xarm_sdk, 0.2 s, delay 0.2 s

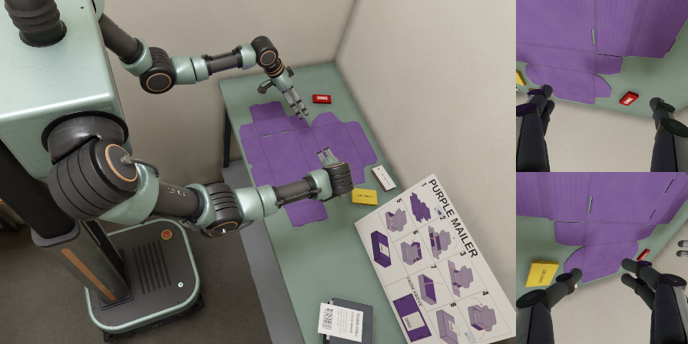R 672 -108 129, 40 50 -77, -24 86 44, 52, tips 0 -35 145, 12 34 146, -12 34 146. L 671 174 126, 50 -20 -84, 9 98 -17, 126, tips 0 75 145, 12 -74 147, -12 -74 147. Base. Camera 152 -568 1136, 25 44 -86, 93 -35 10
right.set_servo_cartesian([672.3, -107.8, 129.4, 150.1, 27.5, -179.5])
right.set_gripper_position(354)
right.move_thumb(0.0, -35.5, 145.2)
right.move_index(11.5, 34.1, 146.4)
right.move_middle(-11.5, 34.1, 146.4)
left.set_servo_cartesian([670.7, 173.6, 125.6, -168.3, 30.8, -179.3])
left.set_gripper_position(850)
left.move_thumb(0.0, 75.1, 145.4)
left.move_index(11.5, -74.1, 146.5)
left.move_middle(-11.5, -74.1, 146.5)
base.move(0.0, 0.0, 0.0)

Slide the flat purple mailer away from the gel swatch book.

right.set_servo_cartesian([672.9, -107.8, 129.0, 150.1, 27.5, -179.5])
right.set_gripper_position(357)
right.move_thumb(0.0, -35.8, 145.2)
right.move_index(11.5, 34.4, 146.5)
right.move_middle(-11.5, 34.4, 146.5)
left.set_servo_cartesian([671.1, 173.5, 125.2, -168.3, 30.7, -179.4])
base.move(-2.0, 15.9, -3.8)
